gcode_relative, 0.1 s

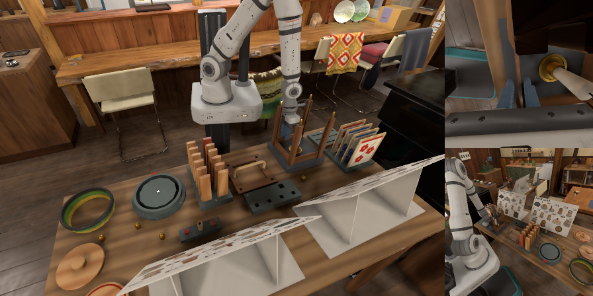R 288 296 62, 12 3 -99, 96 25 12, 16. Base. Camera 1044 -35 693, -74 4 -67, 7 100 -2

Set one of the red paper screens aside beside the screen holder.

G91 G1 X-0.4 Y-0.1 Z16.7
